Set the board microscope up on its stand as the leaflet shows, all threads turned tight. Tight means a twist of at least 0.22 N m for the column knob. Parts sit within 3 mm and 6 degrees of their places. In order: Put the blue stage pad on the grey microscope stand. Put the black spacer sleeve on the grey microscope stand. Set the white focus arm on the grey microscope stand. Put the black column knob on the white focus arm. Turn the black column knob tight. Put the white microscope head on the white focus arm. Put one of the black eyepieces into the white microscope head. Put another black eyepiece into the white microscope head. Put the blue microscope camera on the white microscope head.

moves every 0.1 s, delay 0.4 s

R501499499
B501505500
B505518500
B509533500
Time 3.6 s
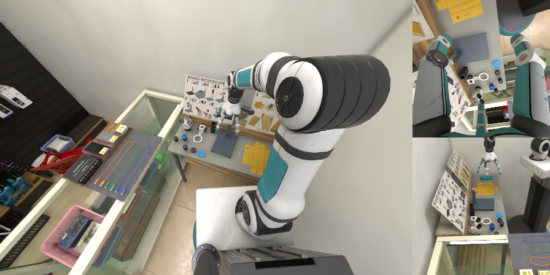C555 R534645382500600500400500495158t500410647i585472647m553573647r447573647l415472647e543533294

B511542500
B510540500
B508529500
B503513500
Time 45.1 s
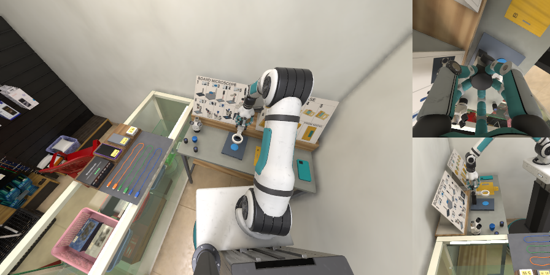C555 R565682411501600499419500442037t500475646i525491646m516522646r485522646l475492645e554557331

R501500498500552501500
R501500498500553501500
R500499498500553500500
R500499498500553500500
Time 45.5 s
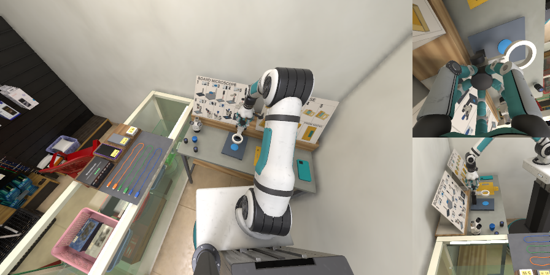C555 R565682410500600499401500517037t500475646i525492646m516522646r485522646l475492645e554557331

R500500498500552500500i473513483l526508485
R500499498500552501500
R500499498500553501500
R500499499500553500500
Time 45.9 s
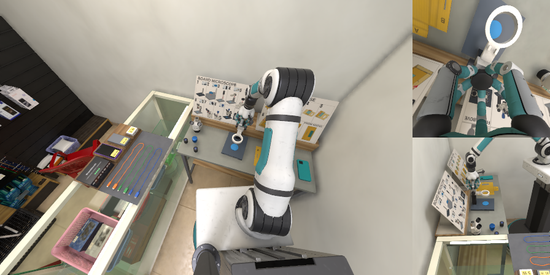C555 R565682410499600500443500582037t500475646i525492646m516522646r485522646l475492645e555557331

R500499499500553500500
R500499499500553500500
R500499499500552501500
R500499499500551501500
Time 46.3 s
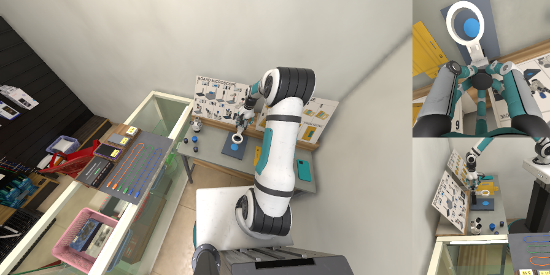C555 R565682410499600500528500596037t500475646i525492646m516522646r485522646l475492645e554556330

R500499499501550500500i473513482r515475483
R500499499500550500500
R500499499500550500500
R500499499500551500500
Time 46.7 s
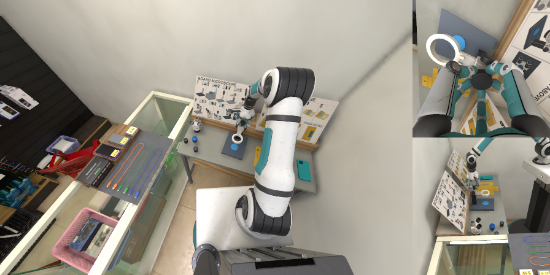C555 R564682410499600501582500557037t500475646i525492646m516522646r485522646l475492645e554556330

R500499499501551500500
R501499499501551500500
R501499499500552500500
R501499500500549500500
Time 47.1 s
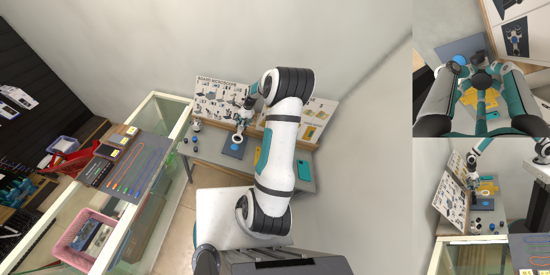C555 R564682410500600501599500485037t500475646i525492646m516522646r485521646l475492645e554556330

R501499499500539500500
R501499499500527500500
R501499499500514500500
hold
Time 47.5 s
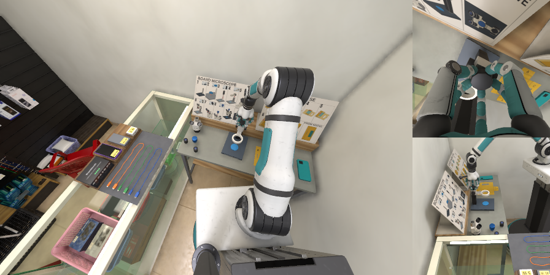C555 R564682410501600501560500420037t500475646i525492646m516522646r485521646l475492645e554556330

hold
Rt500517492i476511486m486477486r514479487l522507488
Rt500507497i489505495m494490495r506491495l510503496
Rt500499500i500500501m500500501r500500501l500500501
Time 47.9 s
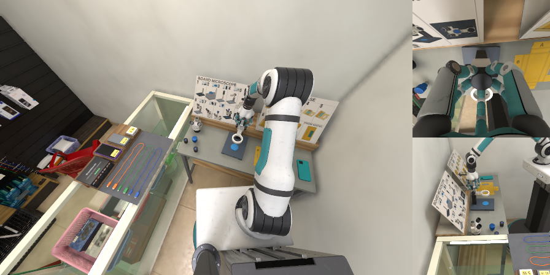C555 R564682411501600500522500402037t500475646i525492646m516522646r485521646l475492645e554556331

R501500499500498500500i501500500m501500500r500501500l499500500
R501499499500488500500m501500500
R501499498500476501500t500500499i500500499m501500499r500500499l500500499
R501499498500462501500t500498499i502500499m501501499r499501499l499500499
R501499499500452501500t500495499i505499499m503503499r497504499l496499499
R501499499500448500500t500494500i505498500r497504500l494499500
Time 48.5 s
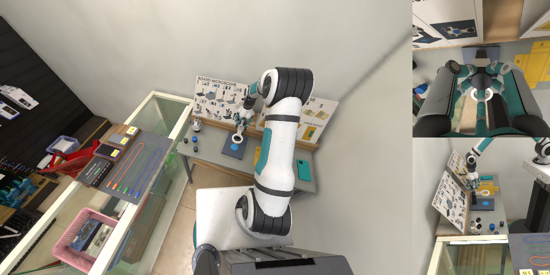C555 R564682411501600500523500403040t500473646i527491647m516524647r484523647l473491646e554556331

R501499499500448500500t500496501l495499501
R500499499500448500500i501499501m501501501l498499502
R500499499500447500500l500500501
R500499499500447500500
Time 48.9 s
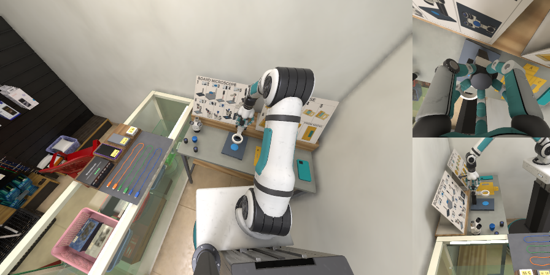C555 R564682410500600500568500427044t500470646i529491646m518525646r482524646l472491645e554556330

R500499499500448500500
R501499499500448500500
R501499499500447500500
R501499499500447500500
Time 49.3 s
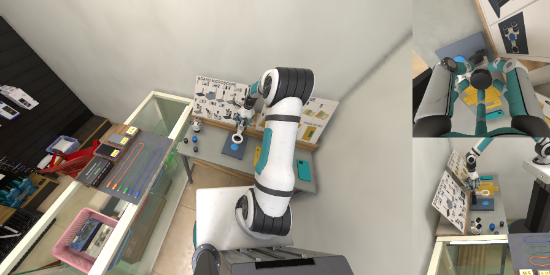C555 R565682410500600500600500497051t500466647i532490647m520527647r480527646l468490647e554556331

R500499499500448500500
R500499499500448500500
R500499499500447500500
R501500499500447500500
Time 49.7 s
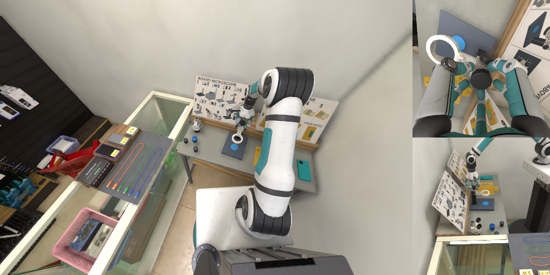C555 R565682410500600500572500569051t500466647i532490647m520527647r480527646l468490647e554556331

R501500499500448500500
R501499499500448500500
R500499499500447500500
R500499499500447500500
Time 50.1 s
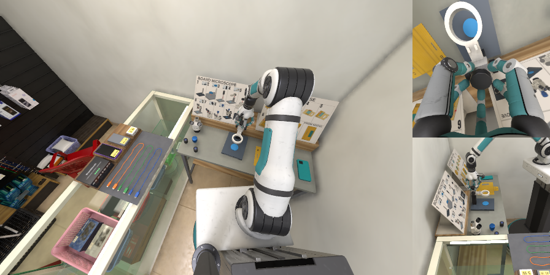C555 R564682411500600500502500600051t500466647i532490647m520527647r480527646l468490647e554556331

R500499498500448500500
R501499498500448500500
R501499499500447500500
R501499499500447500500
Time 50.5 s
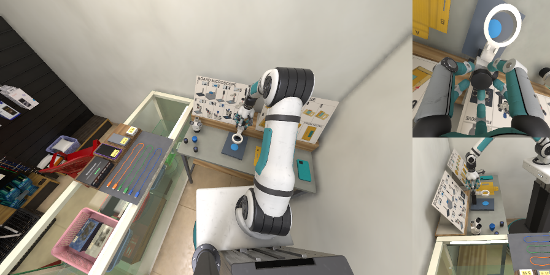C555 R565682411500600500430500571051t500466647i532490647m520527647r480527646l468490647e554557331

R500499499501448500500
R500499499501448500500
R500499499500447500500
R501499499500453500500
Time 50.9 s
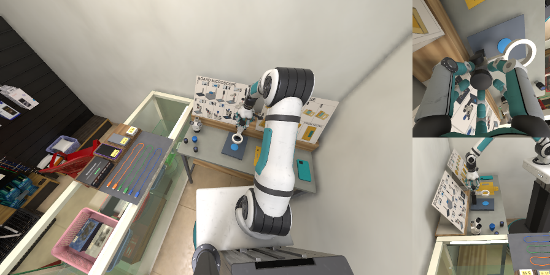C555 R565682410500600500400500500051t500466647i532490647m520527647r480527646l468490647e554557331

R501499499500464500500
R501499499500477500500
R500499499
hold
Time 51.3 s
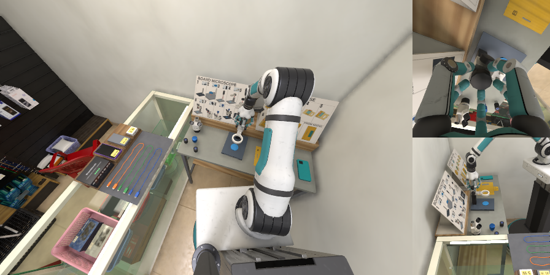C555 R564682410500600500429500429051t500466647i532490647m520527647r480527646l468490647e554556331

hold
Ri499500500m499499500l501500500
Rt500504500i495501500m497496500r502498501l504501500
Rt500505500i494502500m497495500r502497501l505501500
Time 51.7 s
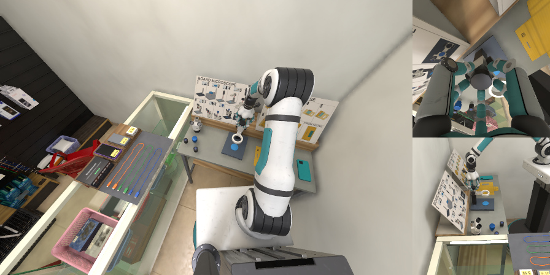C555 R565682410500600500460500408051t500466647i532490647m520527647r480527646l468490647e554557331

Rt500505500i494502500m497495500l505502500
R501499499500502500500t500505500i494502500m497495500r503495500l505502500
R501499499500512500500t500505500i498501500m499499500r504495500l505502500
R500499499500524500500t500500499r504495500l501500500
R500500499500537500500t500505498i492503496m494493496r504495497l508501497
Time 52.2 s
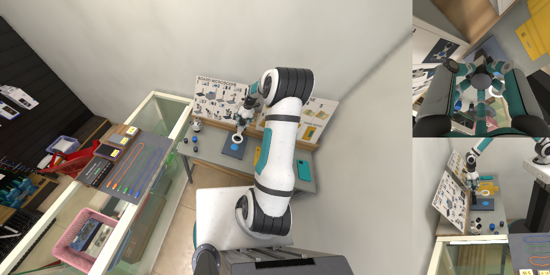C555 R564682410500600500459500409045t500470647i528491647m517524647r482525647l471491647e554556331

R500500498500547500500t500513494i480507490m487483490r510486491l518505491
R501500499500552500500t500520491i472510484m482477485r515479485l526508485
R501499499500553500500t500522488i469511480m481475481r517476482l530509481
R500499499500553500500i470511481m481475482
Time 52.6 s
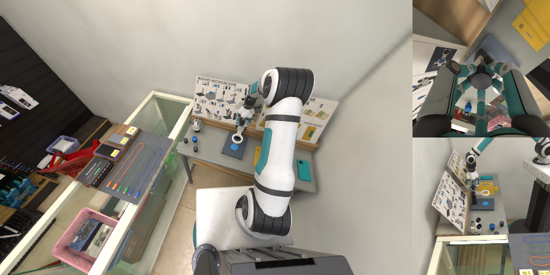C555 R564682411500600500438500422041t500471647i527491648m518523648r484523648l473492648e554556331

R500499499500553500500l530507482
R500498499500553500500t500520489
R500498499500552500500m480476482
R501498499500552500500
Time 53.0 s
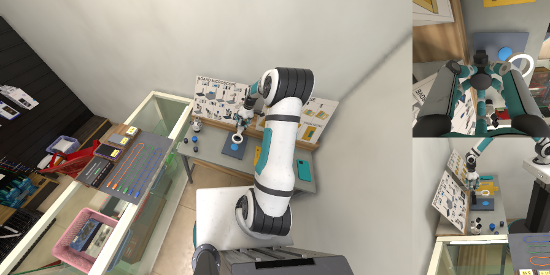C555 R565682410500600500401500487037t500474646i524492647m516521646r484521646l474493646e554557331

R501498499501553500500
R501498499500553500500
R501498499500553500500
R501498499500553500500
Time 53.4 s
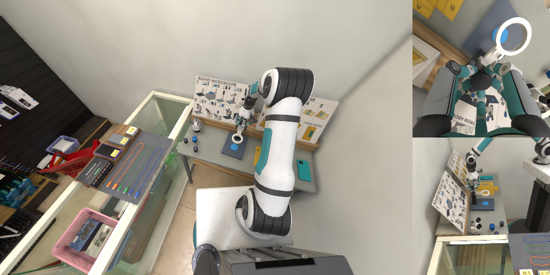C555 R564682410500600500421500561037t500474646i524492647m516521646r484521646l474493646e554557331

R501498499500552500500
R501498499500552500500
R501498499500553500500
R501498499500553500500
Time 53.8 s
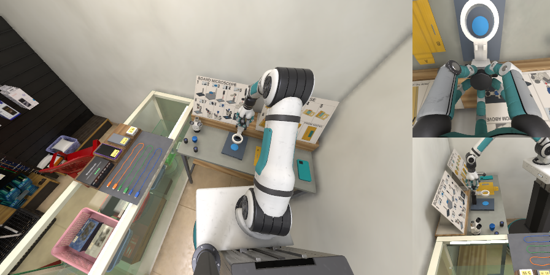C555 R564682410500600500489500599037t500474646i524492647m516521646r484521646l474493646e554557330

R501498498500553500500
R501498498500553500500
R501498498500552500500
R501498498500552500500
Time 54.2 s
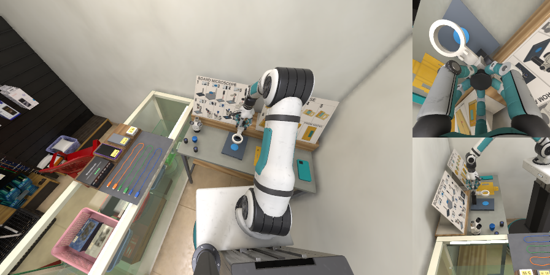C555 R564682410500600500563500578037t500474646i524492647m516521646r484521646l474493646e554557331

R501498498500553500500
R501498498500553500500
R501498498500553500500
R500498498500553500500
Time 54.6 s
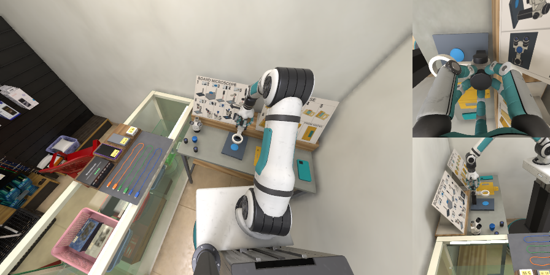C555 R565683410500600500599500511037t500474646i524492647m516521646r484521646l474493646e554557330

R500498498500552500500i471511482m480477483r518477483l530506482
R500498498500546500500
R500498498500537500500
R500498498500523500500
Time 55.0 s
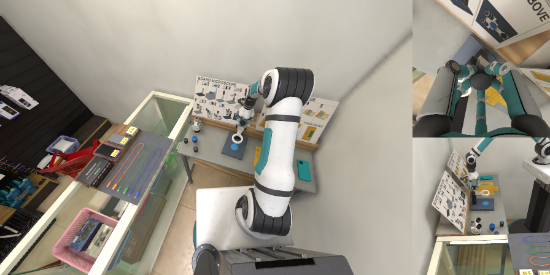C555 R565683410500600500577500436037t500474646i524492647m516521646r484521646l474493646e554556330

R500498498500510500500
hold
hold
Rt500515493i479508489m486483489r513483489l522505489
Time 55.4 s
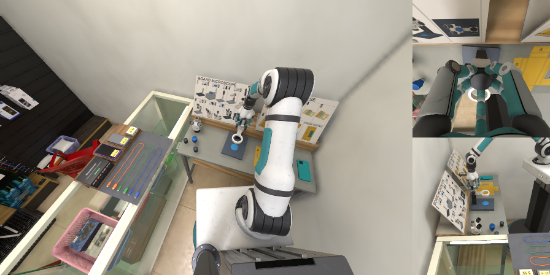C555 R565683410500600500526500403037t500474646i524492647m516521646r484521646l474492646e554556330

Rt500504498i493502497m496495497r504495497l507502497
Rt500499500i501500500m500501500r500501500l499500500
R500499499500498501500
R500499499500488500500m500501500r500501500
R500499499500475500500t500500499i500500499l500500499
R500499499500461500500t500497499i502499499m502502499r499502499l498499499
R500499498500452500500t500494499i506498499m504504499r497504499l495498499
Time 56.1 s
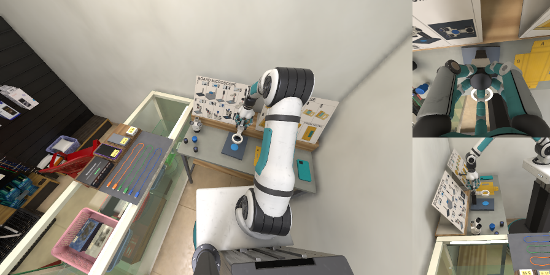C555 R565682410500600500521500402039t500472646i525491647m516522647r483522647l473492647e554556330

R500499499500448500500t500494500i507497499r497505499l495498500
R501499499500448500500t500498501i505498500m502503501r498503501l497499501
R501499499500448500500i502499501r500501501
R501499499500447500500i499500501
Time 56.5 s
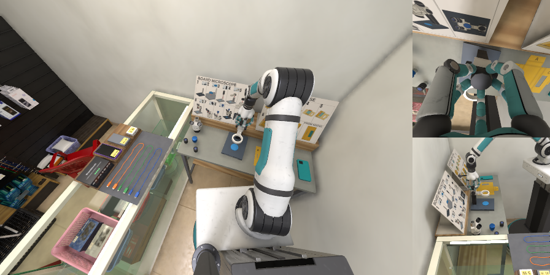C555 R565682410500600500553500415042t500471646i527491647m517523647r482523647l472491646e554557331

R500499499500447500500m499500500
R500499499500448500500i499501500
R501499499500448500500
R501499499500447500500
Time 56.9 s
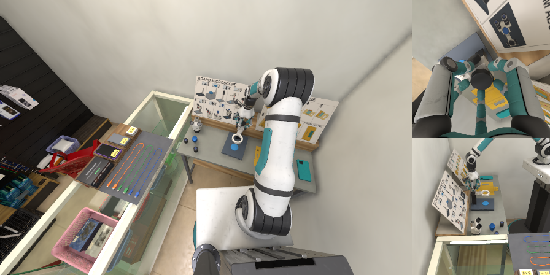C555 R565682410500600500597500477052t500466646i533489646m520527647r480527647l468490647e554556331

R501499499500447500500
R500499499500448500500
R500499499500448500500
R500499499500447500500
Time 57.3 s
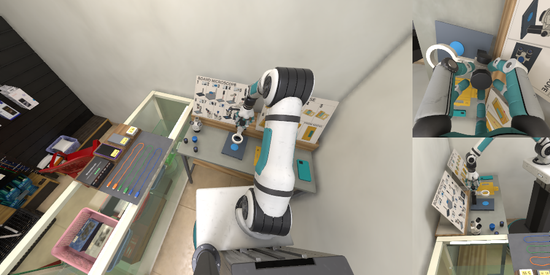C555 R564682410500600500585500553051t500467647i532490647m520528647r480527647l468490647e554556331

R501499499500447500500
R501499499500448500500
R501500499500448500500
R500500499500447500500
